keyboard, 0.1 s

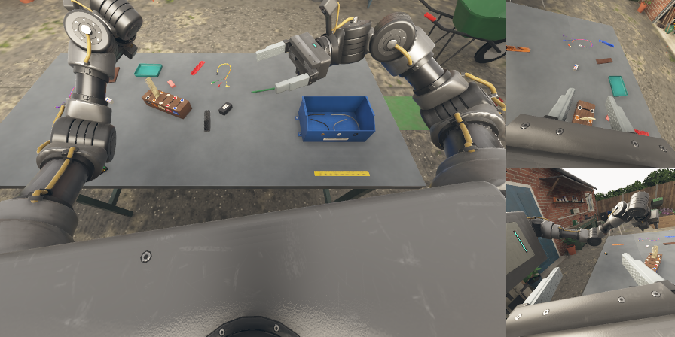R 40 251 380, -93 10 -34, -34 -2 94, 110. L -442 329 570, -64 67 39, 38 -17 91, 57. Base. Camera 1423, 0 90 44, 100 0 0

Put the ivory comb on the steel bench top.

L> d22 f12 w3 k3 e1 l1
